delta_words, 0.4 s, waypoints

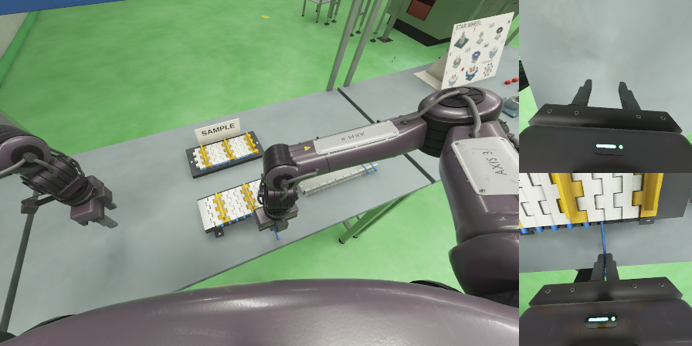R 43 609 220, 0 100 0, 93 0 38, 3. L -422 554 233, 0 100 0, -40 0 92, 50. Base. Camera 665, 0 83 56, 100 0 0

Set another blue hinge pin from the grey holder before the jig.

R left 3 away 6 close 3 L right 0 tipaway 0 B500500500
